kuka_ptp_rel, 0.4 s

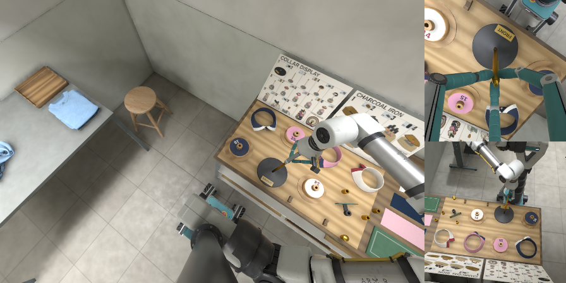R joints -35 141 47 112 -55 73 140, 427 -129 287, 0 1 -100, -4 100 0, 8, tips 0 -10 199, 10 5 199, -10 5 200. Torso joints 337. Base. Camera 63 25 1037, 29 21 -93, 58 -82 -1

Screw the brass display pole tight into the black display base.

PTP_REL {A1 -3.62, A2 -1.90, A3 4.76, A4 -0.55, A5 -2.32, A6 2.99, A7 -25.87}
GRIP(13.6)
SET_thumb({thumb_x 0.0, thumb_y -5.2, thumb_z 1.0})
SET_index({index_x 6.6, index_y 3.1, index_z 1.5})
SET_middle({middle_x -7.2, middle_y 4.2, middle_z 2.1})
